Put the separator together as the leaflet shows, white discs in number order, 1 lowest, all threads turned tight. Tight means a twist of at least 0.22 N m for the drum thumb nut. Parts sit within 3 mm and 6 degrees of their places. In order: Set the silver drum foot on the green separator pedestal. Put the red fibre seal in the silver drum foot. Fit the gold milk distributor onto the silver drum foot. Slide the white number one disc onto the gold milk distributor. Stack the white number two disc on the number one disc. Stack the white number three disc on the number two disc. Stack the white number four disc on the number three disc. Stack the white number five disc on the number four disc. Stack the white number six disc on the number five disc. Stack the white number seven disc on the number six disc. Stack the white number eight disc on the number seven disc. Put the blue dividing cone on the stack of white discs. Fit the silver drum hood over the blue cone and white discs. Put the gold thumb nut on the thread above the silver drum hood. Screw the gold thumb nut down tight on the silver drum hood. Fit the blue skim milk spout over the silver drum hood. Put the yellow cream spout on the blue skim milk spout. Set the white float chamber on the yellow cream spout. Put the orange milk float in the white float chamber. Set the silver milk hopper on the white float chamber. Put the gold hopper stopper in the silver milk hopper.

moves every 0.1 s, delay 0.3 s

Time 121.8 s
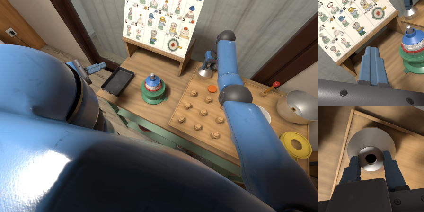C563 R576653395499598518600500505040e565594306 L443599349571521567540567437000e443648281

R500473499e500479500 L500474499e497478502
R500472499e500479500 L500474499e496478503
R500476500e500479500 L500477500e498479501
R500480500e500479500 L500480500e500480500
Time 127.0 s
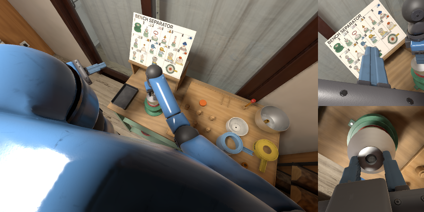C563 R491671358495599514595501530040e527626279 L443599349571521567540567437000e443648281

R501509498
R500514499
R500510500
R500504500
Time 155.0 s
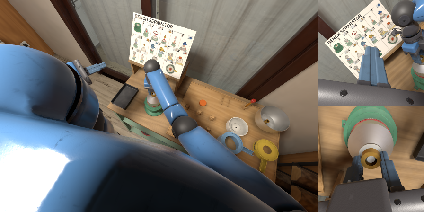C563 R491672359500600500402500519032e525618286 L443599349571521567540567437000e443648281

R498500500500554500500
R498500500500554501500
R498500500500555501500
R498500501501555501500
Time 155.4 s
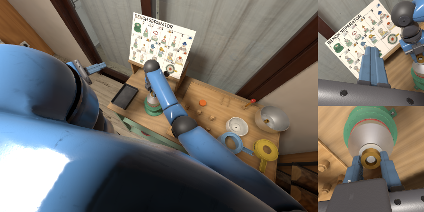C563 R491672359501600500447500585032e524617286 L443599349571521567539567437000e443648281

R498500501501554501500
R498500501501554501500
R498500502501554501500
R498500502501554501500
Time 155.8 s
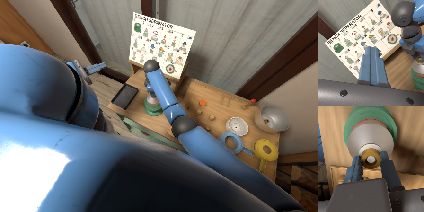C563 R491672359501600500526500597032e524617286 L443599349571521567539567437000e443648281

R498500502501555501500
R498500502501554501500
R499500503501554501500
R499500503501554501500
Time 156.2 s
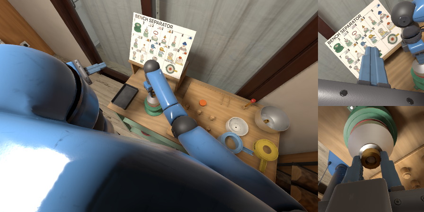C563 R491672358501600500588499547032e524617286 L443599349571521567539567437000e443648281

R499500503501555500500
R499500503501555500500
R500500502502555500500
R500500502502554500500
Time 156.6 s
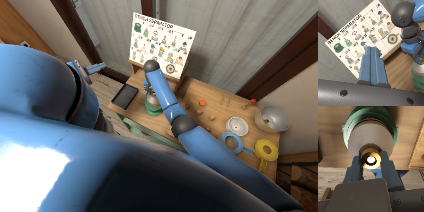C563 R491672358501600499595499467032e524617287 L443599349571521567540567437000e443648281

R500500502501554501500
R500500502501554500500
R501500502501554500500
R501500501502554500500
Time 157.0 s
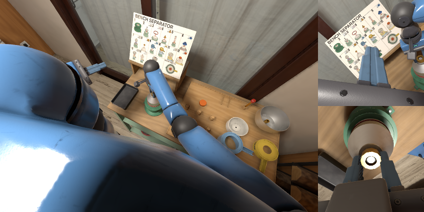C563 R491672358501600499540499408032e524617286 L443599349571521567540567437000e443648281

R501500501501554500500
R501500501501554500500
R501500501501542500500
R500500500501520500500
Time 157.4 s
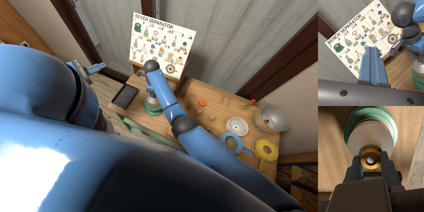C563 R491672359500600500470500405032e524617286 L443599349571521567540567437000e443648281

hold
hold
R500500500500500500500
hold
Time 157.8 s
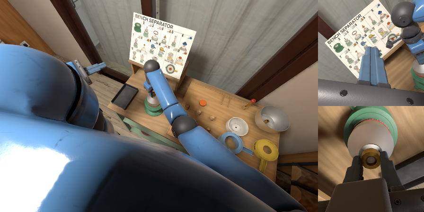C563 R491672359500600500422500437032e524617286 L443599349571521567540567437000e443648281

R501500500501500500510
R501500500501500500508
hold
R500500500
R500500500500488500500
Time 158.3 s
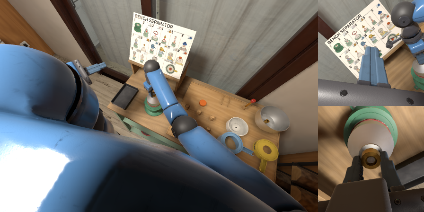C563 R491672359500600500422500438032e524617286 L443599349571521567540567437000e443648281

R499500500500466499500
R500499500500451499500
R500499499499446500500
R500500499499446500500
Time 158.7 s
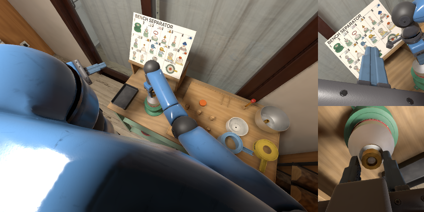C563 R491673359500600500427500432040e524618286 L443599349571521567540567437000e443648281

R500500500500446500500
R500500500500446500500
R500500500500446500500
R500500500500446500500
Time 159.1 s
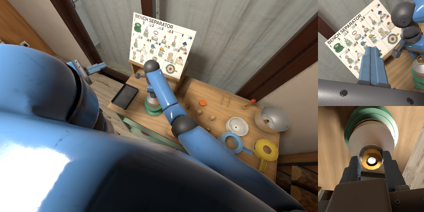C563 R491672359500600500495500400040e524617286 L443599349571521567540567437000e443648281

R500500500500446500500
R500500500500445500500
R500499500500445500500
R500499500500446500500
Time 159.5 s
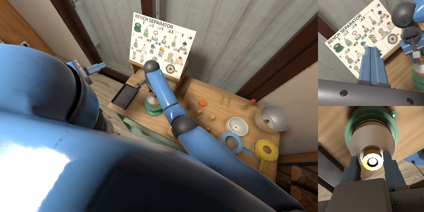C563 R491673359500600500570500428040e524618286 L443599349571521567540567437000e443648281

R500500500500446499500
R500500499500446499500
R500500499499446500500
R500500500499446500500
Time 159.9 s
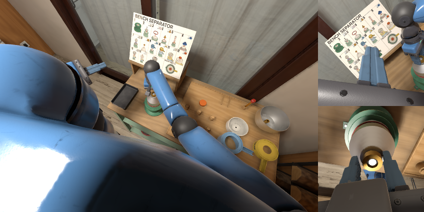C563 R491672359500600501600500503040e524618286 L443599349571521567540567437000e443648281

R500500500500446500500
R500500500500445500500
R500500500500446500500
R500499500500446500500
